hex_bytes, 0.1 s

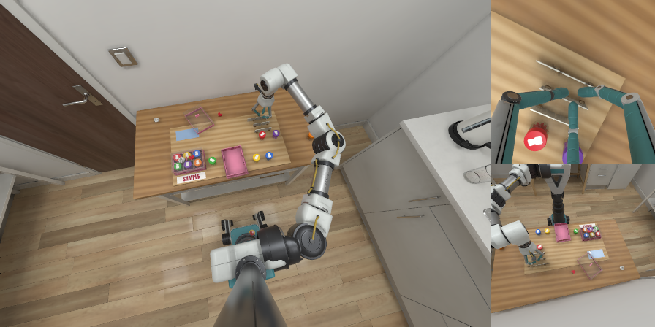R 95 806 621, -3 98 18, 99 1 14, 16, tips 0 -14 200, 12 7 200, -13 7 200. Base. Camera 896, 0 93 36, 100 0 0

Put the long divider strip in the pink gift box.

80F7F58207F37D297FE79800800800800800800800800800800800800
